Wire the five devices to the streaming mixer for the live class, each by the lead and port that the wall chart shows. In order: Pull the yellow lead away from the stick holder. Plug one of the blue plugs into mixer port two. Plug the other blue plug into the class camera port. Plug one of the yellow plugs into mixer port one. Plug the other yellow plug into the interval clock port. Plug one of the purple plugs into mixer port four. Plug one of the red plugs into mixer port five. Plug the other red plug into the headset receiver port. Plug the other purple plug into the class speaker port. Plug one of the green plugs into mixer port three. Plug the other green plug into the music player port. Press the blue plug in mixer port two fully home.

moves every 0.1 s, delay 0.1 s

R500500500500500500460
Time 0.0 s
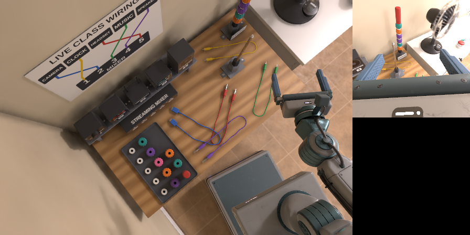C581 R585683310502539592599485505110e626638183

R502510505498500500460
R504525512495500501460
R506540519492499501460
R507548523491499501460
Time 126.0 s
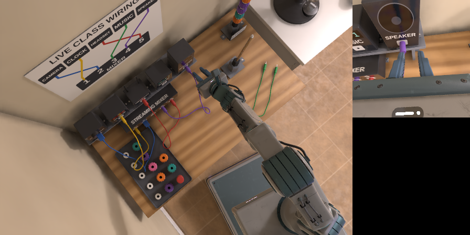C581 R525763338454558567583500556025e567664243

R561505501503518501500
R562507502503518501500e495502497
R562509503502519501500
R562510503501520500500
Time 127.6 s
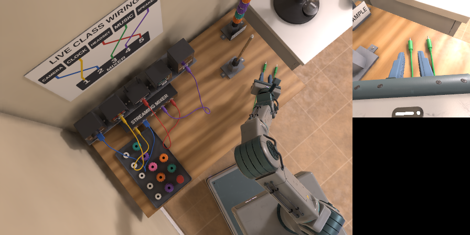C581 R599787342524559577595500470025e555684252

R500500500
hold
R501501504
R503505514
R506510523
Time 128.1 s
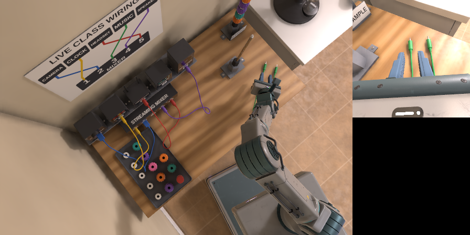C581 R599787342524559578596500470025e555684252

R507513526
R506515523
R504515518500499500500
R503515513
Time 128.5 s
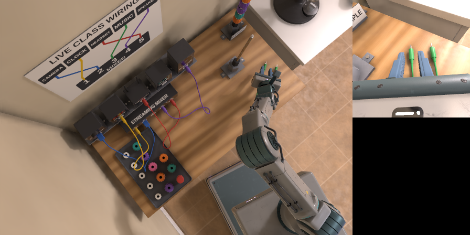C581 R602792352524559577595500470025e557690260

R502513508
R501511504
R500508502
R500505500
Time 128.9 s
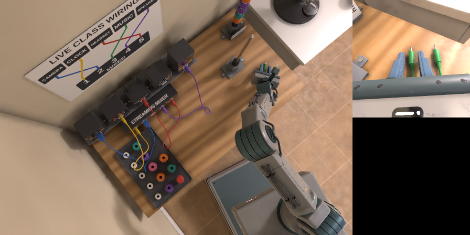C581 R603797356523559578596500471025e558695264

hold
hold
R500503500499500500475
hold
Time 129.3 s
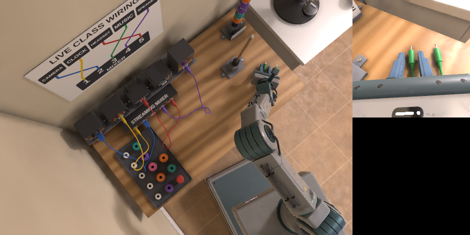C581 R603798356523558578596501471025e558696264

hold
hold
R502497499499500499500
R501481498e505481493
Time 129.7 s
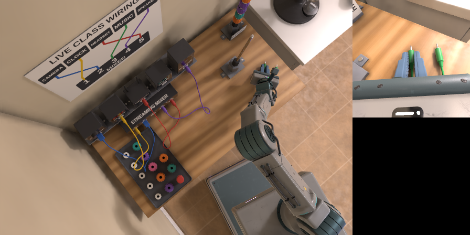C581 R602798356523558578596501471011e558696264

R494465493500498500500e506466484
R483459482500495500500e504458474
R472464471500492500500
R466472464500490500500
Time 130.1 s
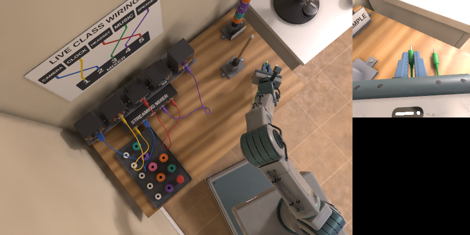C581 R600787353521559578597500474011e560685259

R463479460500489500500
R461482458500488500500
R460483458500488500500e498474460
R461482458500489500500e501475460
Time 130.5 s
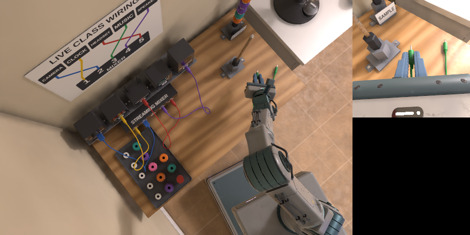C581 R585777337509559580599500489011e557672243

R461482459499489500500
R461482459499488500500e501480455
R461484460499485500500e506481459
R462488465497480499500
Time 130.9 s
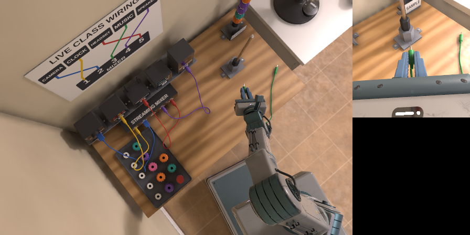C581 R569770320495559580600500506011e558662225

R461490471496477499500
R454489476496477500500
R446486478498480500500
R443484480499484501500e506492481
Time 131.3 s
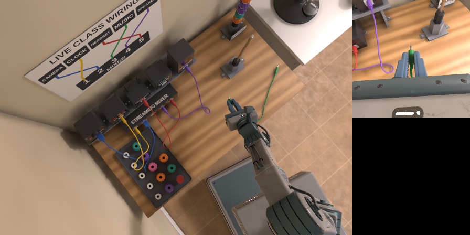C581 R552765307473563573594500535011e566654217

R444484481500487501500e499497478
R444484481501489501500e498498480
R444485482502490502500e497500483
R444489483502491502500e492504487
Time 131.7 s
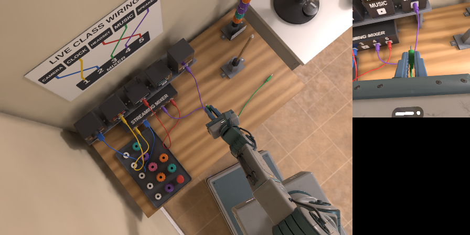C581 R529759299459562566585500552011e567652209

R447501487502492501500
R453520495501494501500
R460537502
R467547508
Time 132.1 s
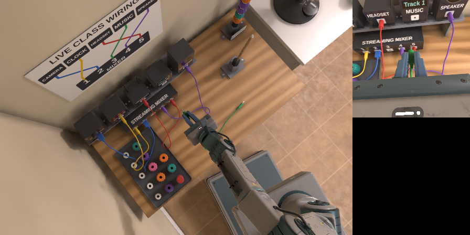C581 R508759294451560563579500561011e560656206

R472550509
R473551508
R471546504e468544506
R468537494
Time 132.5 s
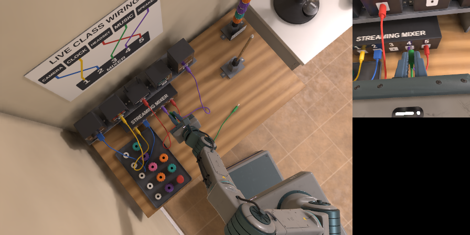C581 R495779297450560562579501562011e543674209

R470527488
R478523487500499500500
R487519492
R495511497
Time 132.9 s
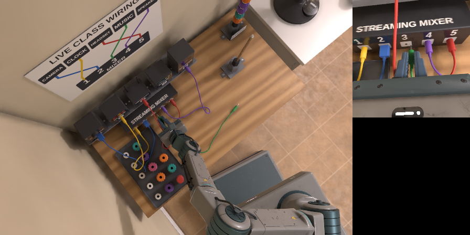C581 R483791293450560562578501562011e534688206

R498503498
hold
R501500500
hold
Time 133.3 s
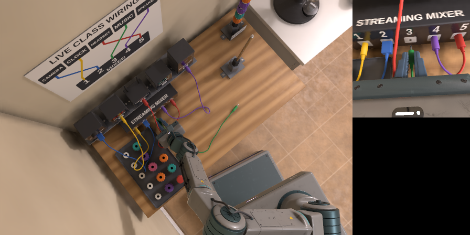C581 R481794292449560562578501563011e533691206

hold
R498499502501500500500
R496498505501499501500
R496498506
R497499506
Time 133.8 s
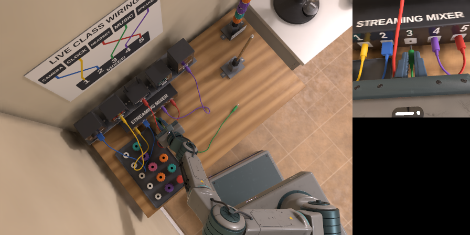C581 R480794293449559562578501563011e532691206

R496500504
R496500504
R498500504
hold
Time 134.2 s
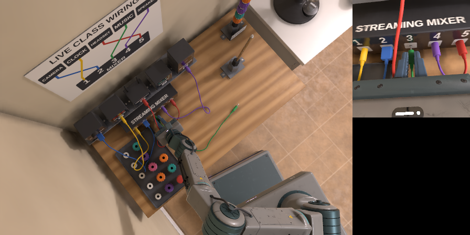C581 R479794295448559562577501563011e532692208

hold
R498500503
R496500506
R495501507
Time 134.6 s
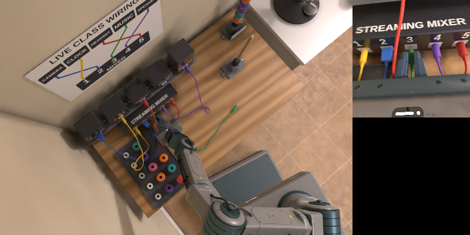C581 R479794296448559562577501563011e532692208

R496501507
R496501507
R494501508
R494501509
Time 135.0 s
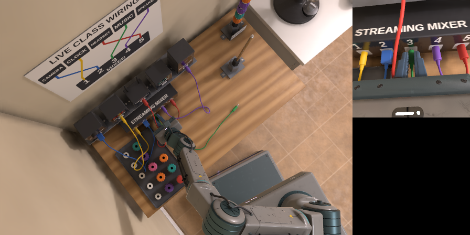C581 R478794297448559562577501563011e532692209

R494501508
R495501507
hold
R497501504
R499500502
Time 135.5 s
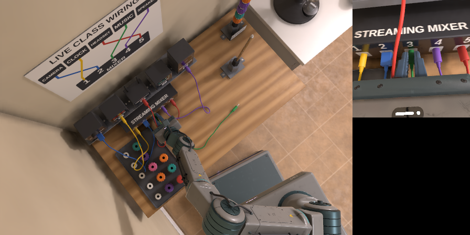C581 R477794297449560562577501563011e532692210

R500500501
hold
hold
R500500502501501500519
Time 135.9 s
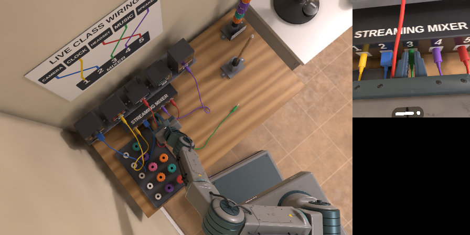C581 R477794297448559562577501563011e532692210

hold
hold
R500500500
R501498499
R506487492
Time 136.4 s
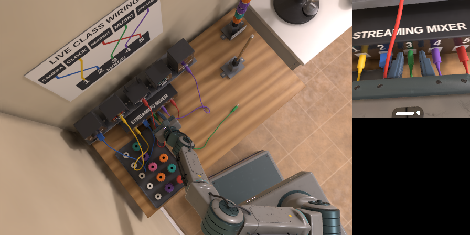C581 R477794298449559563578501563030e532693209

R512473485e513471489
R515459482
R514452483
R512447486
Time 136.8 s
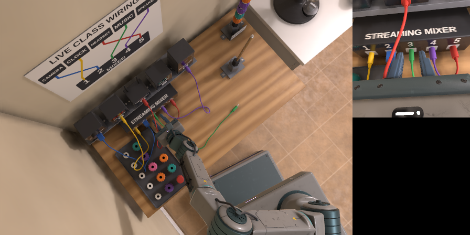C581 R481784293449559563578501563030e536683205

R512447489499501499500
R521456494498506498500
R532469497496511497500
R542488501495517497500
